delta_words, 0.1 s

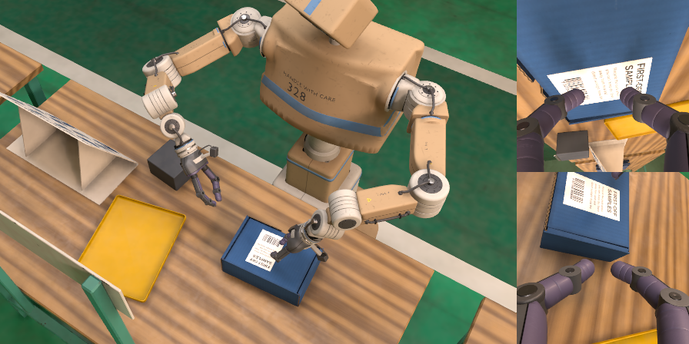R -119 1298 837, 47 67 -58, -38 -44 -81, 14, tips 0 -16 146, 0 15 146. L 59 1362 719, -47 86 19, -53 -10 -84, 32, tips 0 24 146, 0 -25 148. Base. Camera 2333, 0 81 58, 100 0 0

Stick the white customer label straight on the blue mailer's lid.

R away 1 open 1t500500500i500501500 L right 24 up 23 near 8 tipnear 1 close 1t500500500i500501499 B500500500
